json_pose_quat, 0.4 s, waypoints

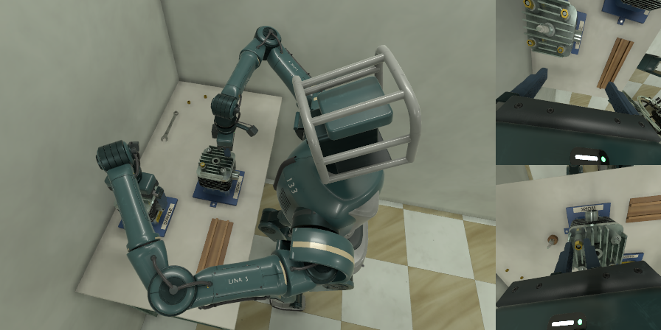R 339 -135 198, 0 -1 -100, -12 99 -1, 21. L 510 132 277, 1 0 -100, -100 1 -1, 110. Base. Camera 165 432 1016, 10 -53 -84, -98 -20 1
{"right": {"position": [0.339, -0.135, 0.198], "rotation": [0.000, 0.060, -0.998, 0.005], "gripper": 0.021}, "left": {"position": [0.510, 0.132, 0.277], "rotation": [0.001, -0.703, 0.711, -0.003], "gripper": 0.110}, "base": [0.000, 0.000, 0.000]}

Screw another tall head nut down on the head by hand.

{"right": {"rotation": [0.004, 0.407, -0.913, -0.001], "gripper": 0.009}, "left": {"position": [0.510, 0.133, 0.277], "rotation": [0.001, -0.706, 0.708, -0.002]}}
